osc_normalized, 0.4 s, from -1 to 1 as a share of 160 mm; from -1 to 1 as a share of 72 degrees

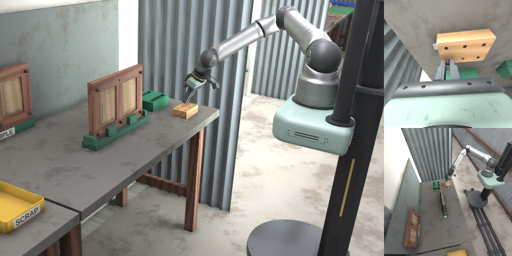R 610 -127 51, 42 0 -91, 1 100 1, 10. Base. Camera -182 1504 690, 39 -83 -39, -89 -44 6

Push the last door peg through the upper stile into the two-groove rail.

[0.005, 0.054, 0.265, -0.032, -0.008, 0.050, 1.00, 0.000, 0.000, 0.000]
